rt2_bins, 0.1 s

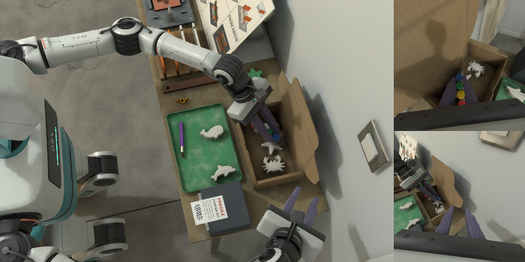R 711 -226 1001, 50 58 -64, 75 -66 -1, 34. L 707 -5 848, 44 -46 -78, -72 -69 0, 21. Base. Camera 439 -408 2033, 5 35 -93, 99 -17 -1

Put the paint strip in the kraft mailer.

0 128 128 128 128 128 128 186 128 128 126 128 128 128 193 128 128 128
